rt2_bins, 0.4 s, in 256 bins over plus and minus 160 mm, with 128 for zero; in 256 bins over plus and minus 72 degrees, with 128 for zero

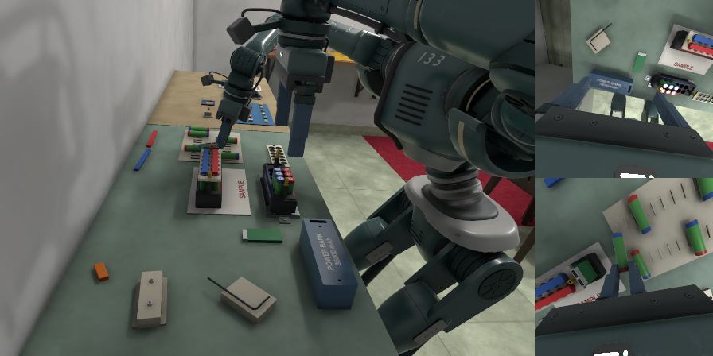R 463 -199 63, 22 -3 -97, -27 -96 -4, 17. L 378 175 239, 0 0 -100, 0 -100 0, 110. Base. Camera 488 665 417, -16 -87 -46, -99 12 11

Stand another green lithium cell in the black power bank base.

0 81 167 161 144 173 92 232 128 128 128 128 128 128 0 128 128 128
